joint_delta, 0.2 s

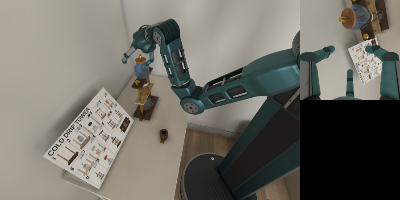R joints 46 37 123 -29 -89 -145, 415 -430 1172, 40 -49 -78, 11 87 -49, 90, tips 0 -53 153, 46 27 152, -46 26 152. Torso joints 698. Base. Camera 495 160 1474, -16 -70 -70, -96 28 -7

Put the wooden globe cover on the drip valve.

R449408577468596574501t500500500i500500500m500500500 B500500500
